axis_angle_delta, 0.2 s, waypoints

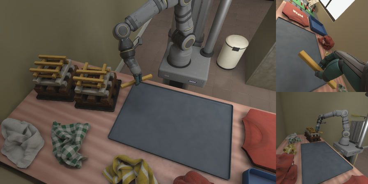R 435 -138 205, 0 0 -100, 73 68 0, 11, tips 13 27 104, 18 50 105, 3 51 105. Base. Camera 904 56 790, -56 -23 -80, -34 94 -3

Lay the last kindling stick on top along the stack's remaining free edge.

position: -0.5 -6.8 1.8; rotation: -0.05 0.03 -1.00 8.0; gripper: 0.0; thumb: 0.2 1.7 -0.6; index: -0.1 -1.2 -0.5; middle: 0.0 -0.5 -0.2
base: 0.0 0.0 0.0
